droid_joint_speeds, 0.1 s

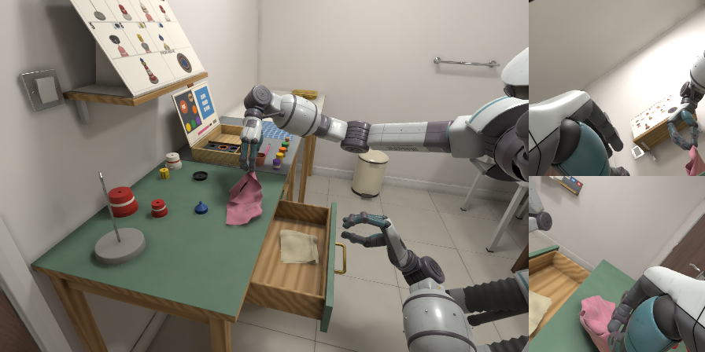R joints 101 34 -44 74 103 -87 -56, 846 -142 910, 0 22 -97, -1 97 22, 0, tips 22 52 150, 30 69 153, 6 69 153. L joints 61 36 -89 131 -98 -89 85, 504 4 829, 100 1 -5, -5 -1 -100, 26, tips 21 -34 153, 28 -81 155, 6 -80 154. Torso joints 285. Base. Camera 611 691 1359, 19 -85 -49, -97 -24 3

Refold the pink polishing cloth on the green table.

[-0.01, 0.01, 0.00, 0.01, 0.00, 0.01, -0.01, 1.00, 0.000, 0.000, 0.000, 0.000, 0.000, 0.000, 0.000, 0.000, 0.000, 0.19, -0.02, 0.43, 0.35, 1.18, 0.10, -0.46, 0.75, 0.000, 0.000, 0.000, 0.000, 0.000, 0.000, 0.000, 0.000, 0.000, 0.003, 0.000, 0.000, 0.00]
